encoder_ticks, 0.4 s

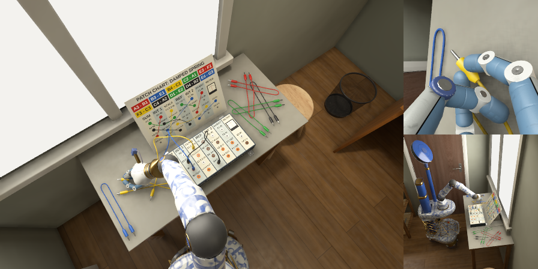R joints 32 33 20 105 57 45 61, 593 36 21, 38 66 -65, -32 -57 -76, 18, tips 0 28 102, 10 -5 142, -10 -5 141. Torso joints 330. Base. Camera 264 -94 995, 30 -22 -93, -58 -82 1
2410,2428,2273,3243,2697,2565,2741,18,0,28,102,10,-5,142,-10,-5,141,330,0,0,2048

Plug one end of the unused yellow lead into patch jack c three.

2416,2447,2267,3228,2691,2572,2734,16,0,28,102,-7,-7,132,6,-7,132,330,0,0,2048
